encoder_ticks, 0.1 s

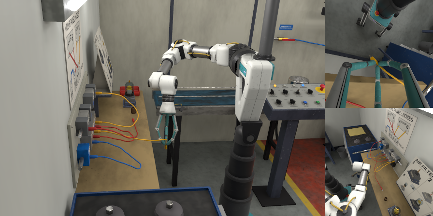R joints 85 50 -104 120 -98 57 162, 374 -39 879, 2 35 -94, 3 94 35, 8, tips 0 -18 199, 7 1 197, -7 0 197. Torso joints 388. Base. Camera 427 1265 1656, -2 -91 -41, -100 0 4
3012,2613,867,3416,936,2693,3893,8,0,-18,199,7,1,197,-7,0,197,388,0,0,2048

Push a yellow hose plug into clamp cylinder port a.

3104,2549,890,3400,1014,2843,3843,0,0,-18,199,-2,-1,194,3,-2,194,388,0,0,2048
